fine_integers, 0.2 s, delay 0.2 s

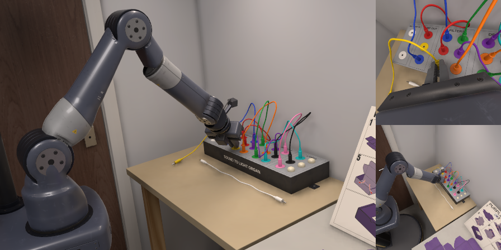R 651 162 76, 55 42 -73, 61 -79 1, 8. Base. Camera 61 -956 554, 34 89 -30, 91 -39 -11
65132,16201,7620,-25720,-8883,-10273,843,0,0,0

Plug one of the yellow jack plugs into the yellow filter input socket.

65136,16229,7806,-25681,-8887,-10377,1943,2,-4,1
